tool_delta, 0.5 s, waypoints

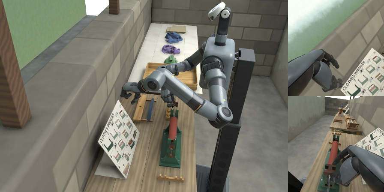R 211 966 1456, 46 88 -8, -35 10 -93, 11, tips 16 27 123, 25 64 124, 6 45 63, -14 43 56. L -61 723 1113, -24 96 14, 83 27 -49, 18, tips 17 -22 123, 26 -70 125, 6 -43 74, -13 -40 67. Base. Camera 1225, 1 53 85, 100 -2 0

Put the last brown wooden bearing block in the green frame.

R489502525500500500489t504517495i499484495m500500500r500500500 L500500500500500500501t500500500i500500500m500500499r500500500 B500500500
